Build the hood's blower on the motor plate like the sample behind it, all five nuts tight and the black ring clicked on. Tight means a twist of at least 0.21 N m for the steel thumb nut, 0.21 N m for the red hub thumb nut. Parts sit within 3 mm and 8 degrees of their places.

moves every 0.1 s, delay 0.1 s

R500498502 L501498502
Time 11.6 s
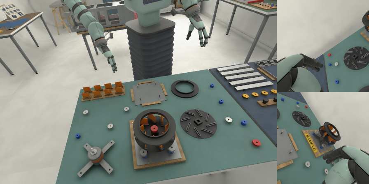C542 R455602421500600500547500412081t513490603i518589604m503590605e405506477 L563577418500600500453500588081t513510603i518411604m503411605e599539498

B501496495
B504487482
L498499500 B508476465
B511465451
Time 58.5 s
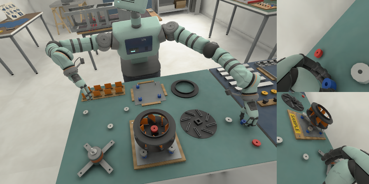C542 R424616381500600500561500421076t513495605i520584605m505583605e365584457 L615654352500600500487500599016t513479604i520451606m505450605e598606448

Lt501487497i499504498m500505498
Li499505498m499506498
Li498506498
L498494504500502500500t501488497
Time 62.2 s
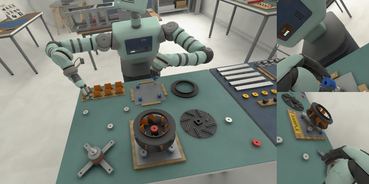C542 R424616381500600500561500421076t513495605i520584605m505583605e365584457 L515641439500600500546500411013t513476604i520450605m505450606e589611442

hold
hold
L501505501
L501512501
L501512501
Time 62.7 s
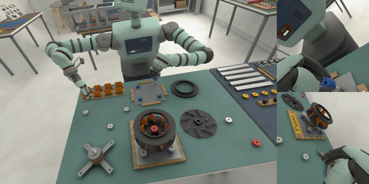C542 R424616381500600500561500421076t513495605i520584605m505583605e365584457 L515643439500600500546500411013t513476604i520450605m505450606e589611442

L501509501
L501504501499500500500
hold
hold
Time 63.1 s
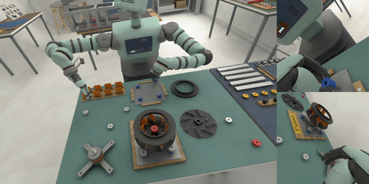C542 R424616381500600500561500421076t513495605i520584605m505583605e365584457 L515647438500600500546500411013t513476604i520450605m505450606e589614443

L500505501
L500512501
L501514501
L501512501
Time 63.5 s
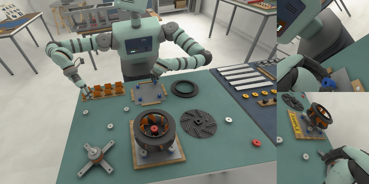C542 R424616381500600500561500421076t513495605i520584605m505583605e365584457 L515650438500600500546500411013t513476604i520450605m505450606e589616443

L501507501
hold
hold
R503500491500502500500 Lt501488497i499506498m500506497
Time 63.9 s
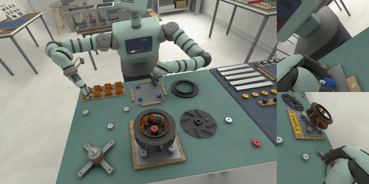C542 R424616381500600500561500421076t513495605i520584605m505583605e365584457 L515654438500600500546500411013t513476604i520450605m505450606e589619444

R506502479500505500500 Lt500496499i500502499m500502499
R510504465500509500500 Lt500501500i500499500m500499500
R512505454500512500500 Lt500501500
R513505447499513500500 L501498501t500502500i500498500m500498500
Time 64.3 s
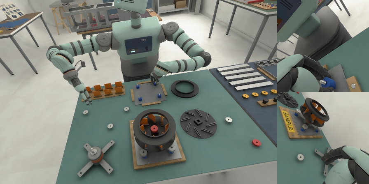C542 R426617372500600501555500416076t513495605i520584605m505583605e370590448 L515654438500600500546500411015t513477604i521449605m505450606e589619444

R514506445499513501500 L501495501t500502500i500498500m500497500
R514506445499513501500 L501487501t500506500i500492500m500492500
R514506446498514500500 L503477500500498500500t500510500i499486500m500486500
R514508446498514500500 L512467495500489500500t500513500i499484500m500484500
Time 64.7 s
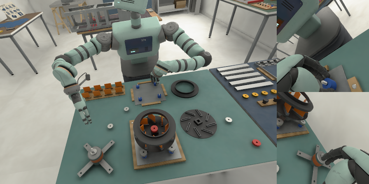C542 R432621348500600502538502407076t513495605i520584605m505583605e386596430 L515651438500600500546500411021t512480604i520446605m505446606e589617444

R514511447498513501500 L524463489500479500500t500508500i500489500m500489500
R513517453498512501500 L535468484500470500500
R511523460498510501500 L542474481500464500500
R507524475498507501500 L546479478500459500500
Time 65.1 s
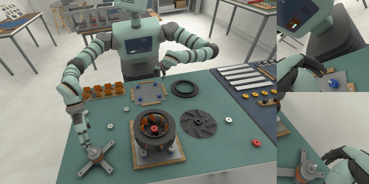C542 R439627325501600502520501402076t513495605i520584605m505583605e410596417 L524637434500600500570499428047t512491604i520431605m505431606e601607450

R503522490498504501500 L548481476500456500500
R499513498 L548482476500456500500
R498504501 L548482476500455500500
R499500503 L549483475500455500500
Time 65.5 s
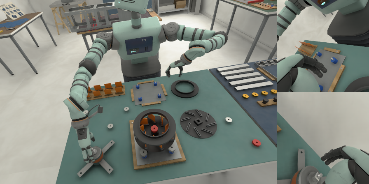C542 R441636318500600500513500401076t513495605i520584605m505583605e424596413 L546629424500600500599500485047t512491604i520431605m505431606e617598470

L550483475500455499500
L550483475500455499500
L549482475499455499500
L544483477499459499500
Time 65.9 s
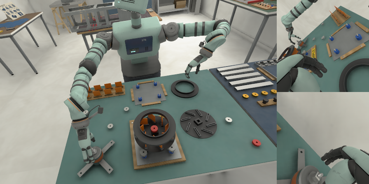C542 R441636318500600500513500401076t513495605i520584605m505583605e424597413 L568622413500600501585500552047t512491604i520431605m505431606e623586487

L539485480499464500500
L529489485500473500500
L519493491500481499500
L509496496500490499500
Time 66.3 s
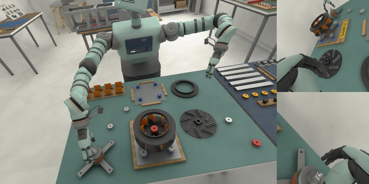C542 R441636318500600500513500401076t513495605i520584605m505583605e424597413 L586616404499600500547500588047t512491604i520431605m505431606e623580493

L502498500
hold
L499499501
hold
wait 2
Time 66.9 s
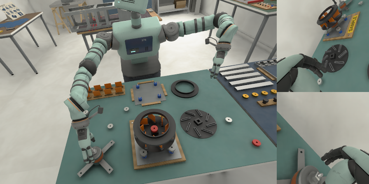C542 R441636318500600500513500401076t513495605i520584605m505583605e424597413 L588615403500600500539500592047t512491604i520431605m505431606e623580493

L497498501
hold
hold
R500499503i500499500m500499500
R500505503t500505500i500494500m500495500
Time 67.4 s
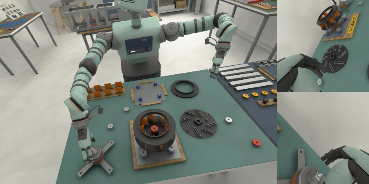C542 R441636318500600500513500401076t513495605i520584605m505583605e424597413 L588615403500600500539500592047t512491604i520431605m505431606e623580492

R500511503
R499514503i500495500m500495500
R499515503t500504500i500495500m500495500
R500512504t500504500i500494500m500495500
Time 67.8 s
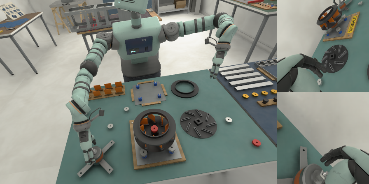C542 R441641317500600500513500401066t513500605i520578605m505579605e425599413 L588615403500600500539500592047t512491604i520431605m505431606e623580492

R500507504t500504500m500495500
Rt500504500i500495500m500495500
Rt500499500i500495500m500495500
R500499503i500495500m500495500
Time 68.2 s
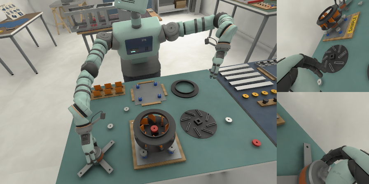C542 R441645317500600500513500401056t513503605i520572605m505573605e425601414 L588615403500600500539500592047t512491604i520431605m505431606e623580492

Ri501500500m500495500
Rt500508500i500497500m500497499
R499498504t501524498i499490499m500492498
Rt502538493i498483497m500485496
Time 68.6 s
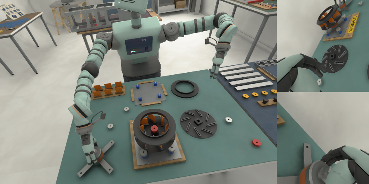C542 R441645317500600500513500401055t513502605i520570605m505569605e426601414 L588615403500600500539500592047t512491604i520431605m505431606e623580492

Rt503540491i498482497m500483495
Rt503540490i498480496m500481495
R499495503i498479496
R500491504
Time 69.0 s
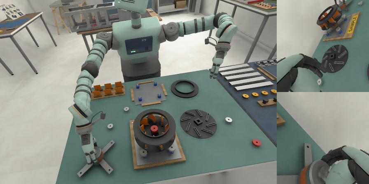C542 R441645317500600500513500401050t513506605i520568605m505569605e426601414 L588615403500600500539500592047t512491604i520431605m505431606e623580492

R501483506500498500500m500480495
R502475509500496500500 L500498503
R507470515500491500500
R510466521500486500500e479494505
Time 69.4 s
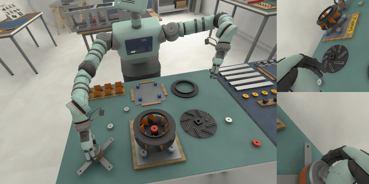C542 R442639319500600500517500402050t513506605i520569605m505569605e422600414 L588616403500600501539500592047t512491604i520431605m505431606e623580493

R511468523500483500500e480494505
R512472522500482499500e487495504
R512475522500482499500e491497503
R512475522500482500500e494496502
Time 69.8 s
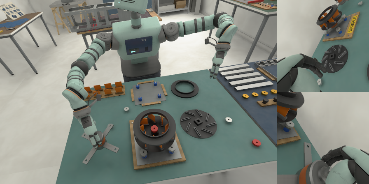C542 R447628328500600500542500409050t513506605i520568605m505569606e412598416 L588615403500600500539500592047t512491604i520431605m505431606e623580493

R512476522500482500500e496495501
R513476522501482499500e499494500
R513475522501482499500e501494500
R512475521500482500500e502493499
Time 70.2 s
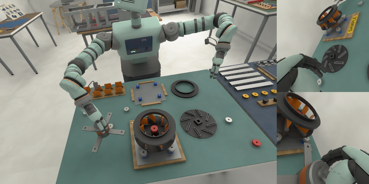C542 R452619337500600500564500423050t513506605i520568605m505569606e407597418 L588616403500600501539500592047t512491604i520431605m505431606e623580493

R512475521500482500500e503492499
R513476522501482499500e505492498
R513475522501482499500e507491498
R513475521500482500500e509490497
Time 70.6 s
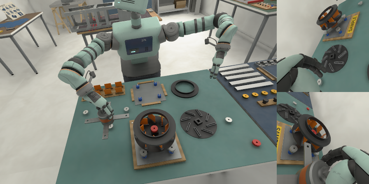C542 R457610345500600500582500443050t513506605i520568605m505569606e406594418 L588616403500600501539500592047t512491604i520431605m505431606e623580493

R513476521500482500500e509491498
R513478522501482499500e509492498
R512481521501483499500e509493497
R511484519500484500500e509495498
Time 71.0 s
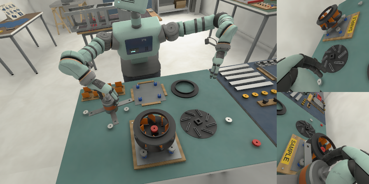C542 R462602354500600500594500467050t513506605i520568605m505569606e408590417 L588616403500600501539500592047t512491604i520431605m505431606e623580493

R509493515500487500500e507499498
R506500511501492500500e504502500
R502502506501496500500
hold
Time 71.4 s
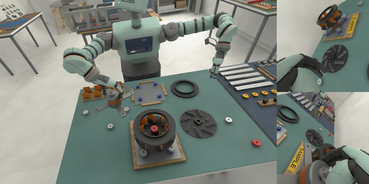C542 R465601359499600500599501483050t513506605i520568605m505569606e409590417 L588616403500600501539500592047t512491604i520431605m505431606e623580493

hold
hold
hold
hold
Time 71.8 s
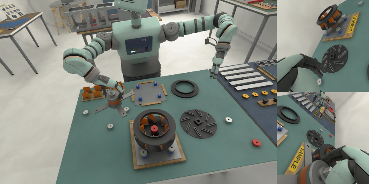C542 R465602359500600500599500483050t513506605i520568605m505569606e409590417 L588616403500600501539500592047t512491604i520431605m505431606e623580493

R499495503
hold
hold
hold
R500497501 L499499501
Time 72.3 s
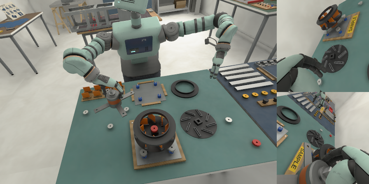C542 R465601360500600500599500483050t513506605i520568605m505569606e409590417 L588616403500600501539500592047t512491604i520431605m505431606e623580493

Re504498500 Le500501496
R499497502e504496502 L500499502e500498497
R499497503e504493503 Le500496498
Re505492504 L499499502e499495497
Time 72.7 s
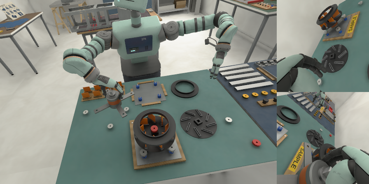C542 R465601359500600500599500483050t513506605i520568605m505569606e409590417 L588616403500600501539499592047t512491604i520431605m505431606e623579493

Re506491504 Le499495496
Re507489505 Le499494497
Re508488506 Le499493497
Re508487506 Le498492498
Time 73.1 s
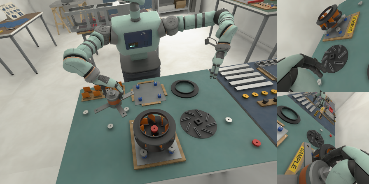C542 R465602360500600501599500483050t513506605i520568605m505569606e410586420 L588616403500600500539500592047t512491604i520431605m505431606e623575493

Re508487506 Le498493498
Re508487506 Le498493498
Re509486506 L500499502e497493498
Re509485506 Le497493498
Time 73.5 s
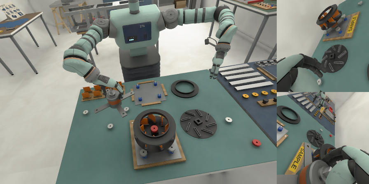C542 R465602360500600501599500483050t513506605i520568605m505569606e412580423 L588616403500600501539500592047t512491604i520431605m505431606e622571493

R499496502e509485505 L500498502e497493498
R499495502e508487504 Le497494497
Re508490503 Le497496497
R500495502e507492502 L499497501e498498498
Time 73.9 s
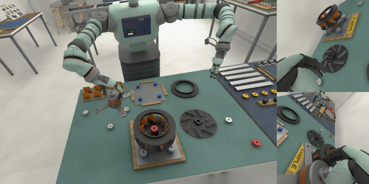C542 R465602360500600501599500483050t513506605i520568605m505569606e414575426 L588616403500600501539499592047t512491604i520431605m505431606e621567494

R500494502e505494502 Le497499498
hold
hold
hold
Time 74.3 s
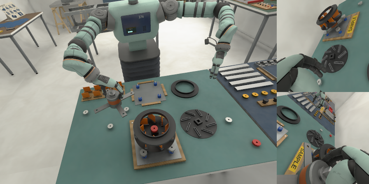C542 R465602360500600501599500483050t513506605i520568605m505569606e415573427 L588616403500600501539499592047t512491604i520431605m505431606e621565493

hold
hold
R502490506499497500500
R504486510500493500500
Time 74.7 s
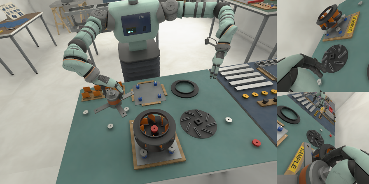C542 R465601360500600500599500484050t513506605i520568605m505569606e415573427 L588616403500600501539500592047t512491604i520431605m505431606e621565494

R507489515500488500500
R511496520500484500500
R512502522500482499500
R512505523500482499500
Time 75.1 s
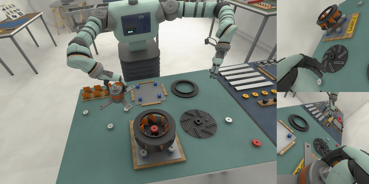C542 R469600366500600500600500504050t513506605i520568605m505569606e416573427 L588616403500600501539500592047t512491604i520431605m505431606e621565494

R512507523500482500500
R512508523500482500500
R512507522500481500500
R513506522500481500500
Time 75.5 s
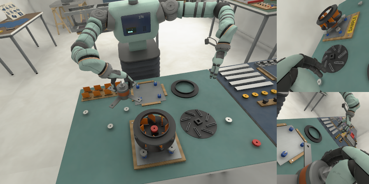C542 R474605376500600500595500531050t513506605i520568605m505569606e417577427 L588616403500600501539500592047t512491604i520431605m505431606e621565493

R513507522501482500500
R512508523501482500500
R512507523500482500500
R511507522500482500500
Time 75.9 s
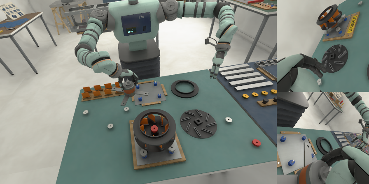C542 R480610385500600500583500556050t513506605i520568605m505569606e421580427 L588616403500600501539500592047t512491604i520431605m505431606e621565493

R511507522500481500500
R512507522500482499500
R512507522500482499500
R512507522500482500500
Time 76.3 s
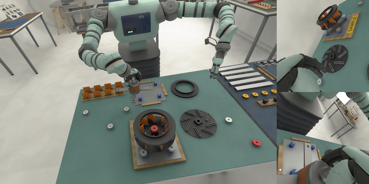C542 R485615394501600500564499577050t513506605i520568605m505569606e424583427 L588616403500600501539500592047t512491604i520431605m505431606e621565493

R512507522500482500500
R512507522500482500500
R511507522500482500500
R512507522500481500500
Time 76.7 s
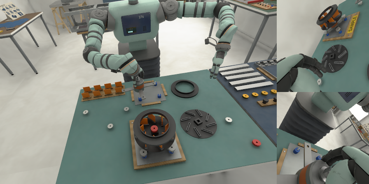C542 R491620403500600500540500592050t513506605i520568605m505569606e429586428 L588616403500600501539500592047t512491604i520431605m505431606e621565493

R512507521500481500500
R511507521500482500500
R511508522500482500500e514499500
R512509522500482500500e515498500
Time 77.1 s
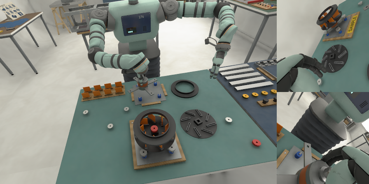C542 R496625412500600500512500599050t513506605i520568605m505569606e435587428 L588616403500600501539500592047t512491604i520431605m505431606e621565493

R512511522500483500500e516499501
R510514520500484500500e516502503
R507515515500488499500e513506504
R504514509500493499500
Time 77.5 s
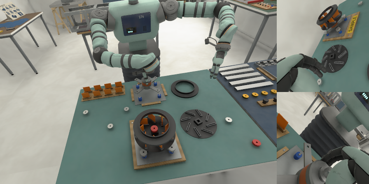C542 R501632421500600500487500599050t513506605i520568605m505569606e441588429 L588616403500600500539500592047t512491604i520431605m505431606e621565493

R500508504500497500500
R499501502
hold
hold
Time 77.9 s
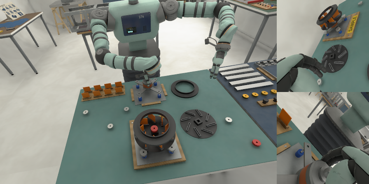C542 R502636422500600501483499598050t513506605i520568605m505569606e444591431 L588616403500600501539500592047t512491604i520431605m505431606e621565493

hold
hold
R498496501
hold
R498496501
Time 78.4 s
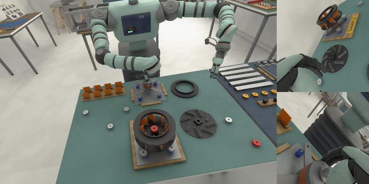C542 R502636422500600501483499599050t513506605i520568605m505569606e444591431 L588616403500600500539500592047t512491604i520431605m505431606e621565493

hold
hold
hold
R499502500500499498500
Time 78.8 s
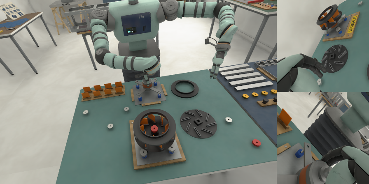C542 R501636422500600501483499599050t513506605i520568605m505569606e443591431 L588616403500600500539500592047t512491604i520431605m505431606e621565493

R498507500500498497500
R498508500
R499507501
R499506501500499500500
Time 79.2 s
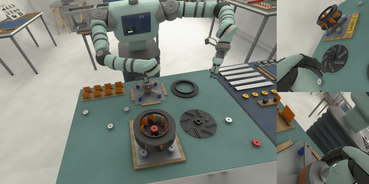C542 R501640422502600501481499598050t513506605i520568605m505569606e444594432 L588616403500600501539500592047t512491604i520431605m505431606e621565493

R499505501
R499501501
hold
hold
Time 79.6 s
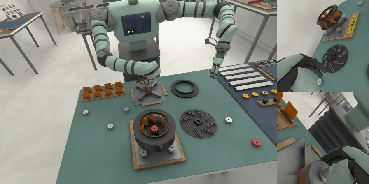C542 R502643422502600502480499598050t513506605i520568605m505569606e445595433 L588616403500600500539500592047t512491604i520431605m505431606e621565493

R498499501t500521498i499489499m500490498
Rt500501500i500500501m500499500
Rt500499500i500501500m500501500
R499498501t500499500i500502500m500502500
Rt500499500i500502500m500502500
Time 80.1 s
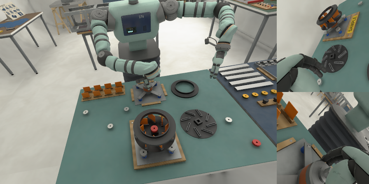C542 R501643422502600501480499598054t513503605i521570606m505570606e445595433 L588616403500600500539500592047t512491604i520431605m505431606e621565493

R499496501t500499500i500503500m500503500
R498487501500501500500t500494500i500508500m500508500
R494479500500504500500t500493500i500509500m500509500
R479481497500512500500t500496500
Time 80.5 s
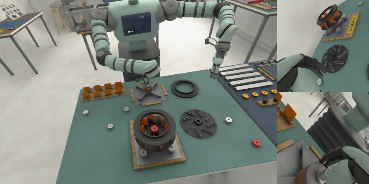C542 R501639422502600501482499598063t513499605i521575606m505575606e444594432 L588616403500600500539500592047t512491604i520431605m505431606e621565493

R462488492500522500500
R449497485501532500500t500502500i499501500m501501500
R443504478501539501500e441514514
R451508465501542501500
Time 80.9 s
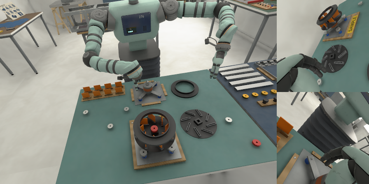C542 R484636416502600500520499598070t513497605i520580606m505580606e425594431 L588616403500600500539500592047t512491604i520431605m505431606e621565493

R463510453500542501500
R476512447500539501500 L501499501
R485515448500534501500
R492518464499523501500
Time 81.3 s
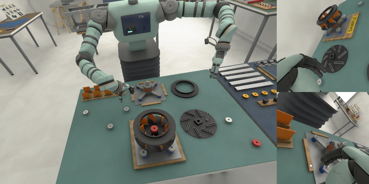C542 R470642395501600501573498569070t513498605i520581606m506580606e412598435 L588615403500600500539500592047t512491604i520431605m505431606e621565493

R496519482499512501500
R498511494
hold
hold
